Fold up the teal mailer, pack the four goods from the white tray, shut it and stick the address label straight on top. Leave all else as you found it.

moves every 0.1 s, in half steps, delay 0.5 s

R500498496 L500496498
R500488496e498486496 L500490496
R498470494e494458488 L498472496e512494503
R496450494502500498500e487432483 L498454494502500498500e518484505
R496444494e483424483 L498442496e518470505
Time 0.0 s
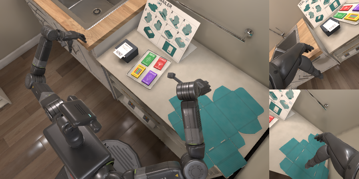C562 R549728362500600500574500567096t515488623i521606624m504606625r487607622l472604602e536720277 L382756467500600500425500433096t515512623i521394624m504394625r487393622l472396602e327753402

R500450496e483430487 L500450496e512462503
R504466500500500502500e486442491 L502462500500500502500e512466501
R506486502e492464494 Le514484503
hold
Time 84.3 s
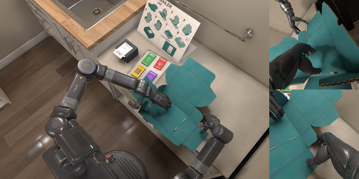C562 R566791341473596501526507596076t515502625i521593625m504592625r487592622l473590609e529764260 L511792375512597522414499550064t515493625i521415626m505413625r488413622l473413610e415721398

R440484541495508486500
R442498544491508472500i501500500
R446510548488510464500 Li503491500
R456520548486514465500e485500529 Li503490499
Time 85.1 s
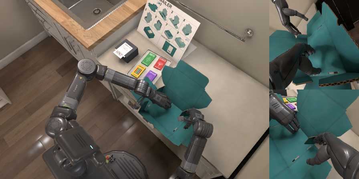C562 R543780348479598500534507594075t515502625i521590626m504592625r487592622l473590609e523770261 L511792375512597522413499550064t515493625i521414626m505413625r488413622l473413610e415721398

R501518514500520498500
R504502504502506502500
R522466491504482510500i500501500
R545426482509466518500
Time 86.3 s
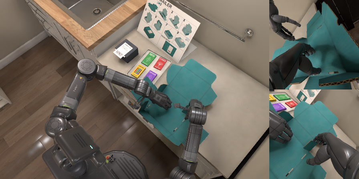C562 R551772357482598501542507590076t515502625i521592625m504592625r487592622l473590609e529758267 L511793375512597522413499550064t515493625i521414625m505413625r488413622l473412610e415721398

Li502489500
hold
Li502489499
R485494477510498494500
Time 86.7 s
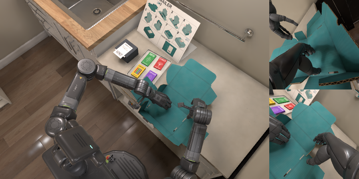C562 R551771356481598501542507590075t515502625i521591625m504592625r487592622l473590609e530758268 L511792375512597522414499550064t515493625i521414626m505413625r488413622l473412610e415721398

R464486445525496485500
R444484416537494476500 Li502489499
R434484401543492472500
R430490395547490470500
R429498389547490470500
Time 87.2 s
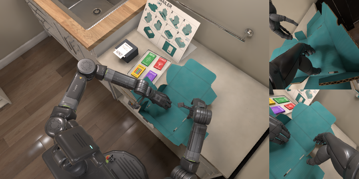C562 R551771356481598501542507590075t515502625i521591625m504592625r487592622l473590609e530758268 L511792375512597522414499550064t515493625i521414626m505413625r488413622l473412610e414721398

R437512391547492472500e428548311
R448534396545492472500e427512289
R460558412541492474500e429480299 Li502489499
R480586447525492485500
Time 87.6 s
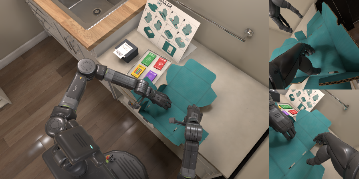C562 R543769345495598521539483591075t515502625i521591625m504592625r487592622l473590609e527770249 L511792375512597522414499550065t515493625i521414625m505413625r488413622l473412610e414721398

R501594488
R527566523
R538522542500500500500 Li502500500
R540484554 Li502501501
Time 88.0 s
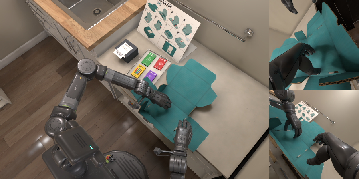C562 R531770325512586550527449582075t515502625i521591625m504592625r487592622l473590609e514780214 L511792375512597522413499550065t515493625i521413625m505413625r488413622l473412610e415721398

R532470559 Li502503501
R519462565 Li502505501
R503466568498500500500t500502500 Li502506501
R485474569492500502500t500503500 Li501507501
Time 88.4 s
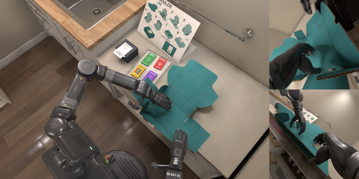C562 R531785322516579560520438576075t515501625i521591625m504592625r487592622l473590609e508778200 L511793374512597522414499550069t515493625i521404624m505413625r488413622l473412610e415721397

R473484567484500507500t500504500 Li501508501
R462494560483496513500t501504500 Li501509501
R458504550485490519500t502504500 Li501510501
R453512532495484526500 Li501511501
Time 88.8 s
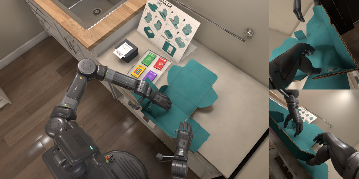C562 R536780331516579559520439576078t515499624i521591625m504592625r487592622l473590609e513779210 L511793374512597522414499550069t515493625i521406625m505413625r488413622l473412610e415721397

R457516520501482532500 Li501512501
R458522510500482538500 Li501513501
R464528504494482538500t502500501 Li501514501
R466534497487488531500t502499501 Li500515501
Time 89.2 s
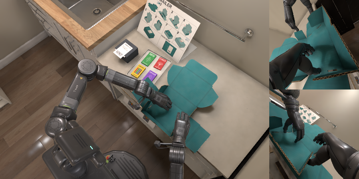C562 R532777344512584553522446581075t514501624i521591625m504592625r487592622l473590609e516782227 L512793374512597522414499550068t515493625i521407625m505413625r488413622l473412610e415721397

R472532493487492519500 Li500515500
R482520493490498508500t501498500 Li500516500
R492504494496500500500t501495500 Li500514500
R502480496501506488500t500493499
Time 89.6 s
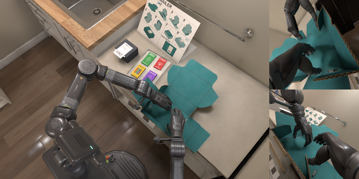C562 R522781349486585551523453585072t515504624i521591625m504592625r487592622l473591609e518780231 L512793374512597522414500550067t515493625i521408625m505413625r488413622l473412609e415721397

R510454494505510476500t500492499
R514438491509514468500t499494499 Li501513500
R511432484505514466500t499496500
R497424466494518462500
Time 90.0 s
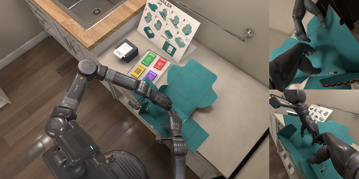C562 R517786347473586544524462589069t516507625i521591625m504592625r487592622l473591609e518780231 L512793374512597522414500550065t515493625i521412625m505413625r488413622l473412609e415721397

R486424455488518464500t500500499
R484448465491514476500t500503500
R493478484
hold
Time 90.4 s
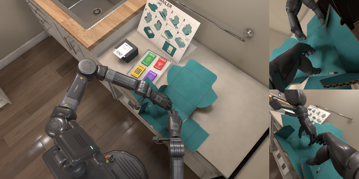C562 R519779346487587547524457587076t516501624i521591625m504592625r487592622l473591609e519780231 L512793374512597522414500550065t515493625i521413625m505413625r488413622l473412609e415721397

Rt500501500
hold
hold
Li500510500
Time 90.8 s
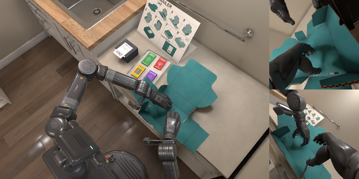C562 R519766339510589544523455586077t515500624i521591625m504592625r487592622l473591609e521778233 L512792374512597522414500550064t515493625i521414626m505413625r488413622l473412609e415721397

R498500502
Li500509500
hold
hold
